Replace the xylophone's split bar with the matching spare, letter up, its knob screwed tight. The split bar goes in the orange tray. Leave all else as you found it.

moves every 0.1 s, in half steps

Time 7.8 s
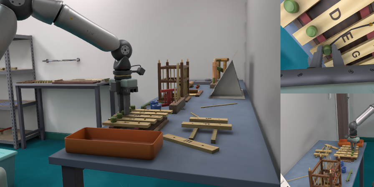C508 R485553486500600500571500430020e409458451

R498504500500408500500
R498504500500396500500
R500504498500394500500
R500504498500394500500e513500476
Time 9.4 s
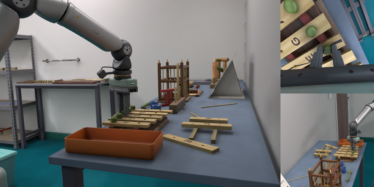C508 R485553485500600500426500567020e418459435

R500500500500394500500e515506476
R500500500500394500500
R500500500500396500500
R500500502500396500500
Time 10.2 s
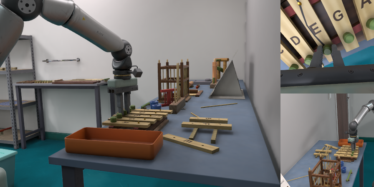C508 R485553486500600500437500422020e425462425

R500500500500396500500
R500500500500396500500e523516469
R500500500500396500500
R500500500500396500500
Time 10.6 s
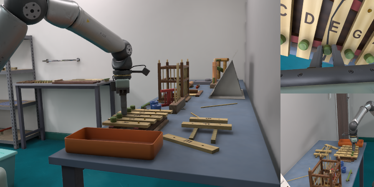C508 R485553486500600500513500401020e430466419

R498500500500398500500
R500500500500416500500
R500500500500440500500
R500500500500468500500
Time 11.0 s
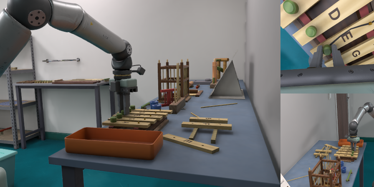C508 R485553486500600500569500428020e433470415

R500500500500490500500
hold
hold
R500500500500516500510
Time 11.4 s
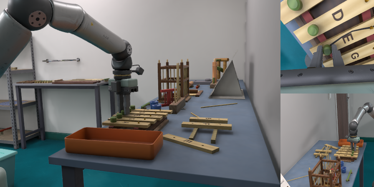C508 R485553486500600500573500431020e434470415

R500500500500538500500
R500500500500568500500e488488512
R500498500500592500500
R500500500500602500500
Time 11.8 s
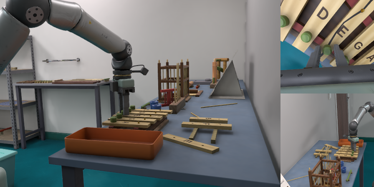C508 R485553486500600500532500405030e431467418

R500500500500604500500
R500500500500606500500
R500500500500606500500
R500500500500606500500
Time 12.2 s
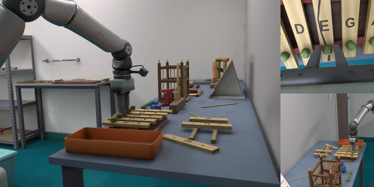C508 R485553486500600500453500412030e426463424

R500500500500606500500e484490520
R500498500500606500500
R500500500500606500500
R498500502500606500500
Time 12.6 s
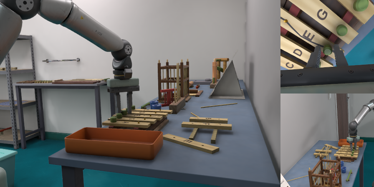C508 R485553486500600500403500474030e422460429

R500500500500606500500
R500498500500606500500
R500500500500604500500
R500500500500604500500e492496514
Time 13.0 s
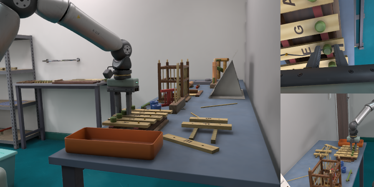C508 R485553486500600500415500553030e418459435

R500500500500606500500
R500500500500606500500
R500500500500604500500
R500500498502606500500
